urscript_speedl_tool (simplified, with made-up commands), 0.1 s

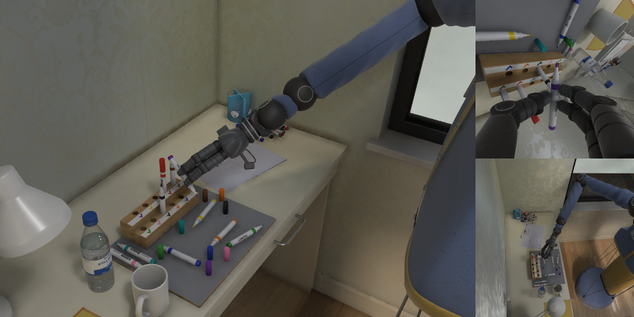R -105 753 1046, -80 53 -29, -10 -60 -80, 9, tips 0 -16 177, 15 15 178, -15 15 179. Base. Camera 922, 2 56 83, 100 -3 0

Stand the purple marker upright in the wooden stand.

speedl(in_tool([-0.055, 0.072, 0.089, -0.32, -0.26, 1.45]), a=5)
rq_move(255)
set_thumb([0.000, 0.000, 0.000])
set_index([0.000, 0.000, 0.000])
set_middle([0.000, 0.000, 0.000])
set_base([0.000, 0.000, 0.00])
